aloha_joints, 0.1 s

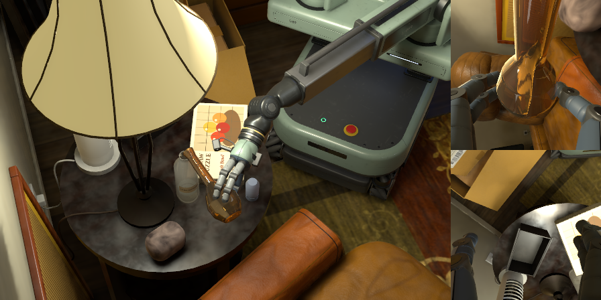R joints 27 115 172 -1 -115 -117, 521 -422 789, 0 0 -100, 0 100 0, 126, tips 0 -75 146, 12 74 147, -12 74 147. L joints -21 95 249 -45 -32 48, 896 -73 770, 95 3 -30, -30 0 -96, 68, tips 0 46 146, 12 -39 147, -12 -40 147. Torso joints 270. Camera 1704 341 2279, -51 -26 -82, -44 90 -1
[-0.372, 1.654, 0.249, -0.783, -0.559, 0.830, 0.54, 0.000, 0.046, 0.146, 0.012, -0.039, 0.147, -0.012, -0.040, 0.147, 0.467, 2.008, 0.172, -0.013, -2.009, -2.045, 1.00, 0.000, -0.075, 0.146, 0.012, 0.074, 0.147, -0.012, 0.074, 0.147, 0.270]

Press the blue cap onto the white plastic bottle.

[-0.382, 1.660, 0.248, -0.881, -0.558, 0.837, 0.42, 0.000, 0.016, 0.140, 0.012, -0.018, 0.143, -0.012, -0.019, 0.143, 0.467, 2.008, 0.172, -0.013, -2.009, -2.045, 1.00, 0.000, -0.075, 0.146, 0.012, 0.074, 0.147, -0.012, 0.074, 0.147, 0.271]
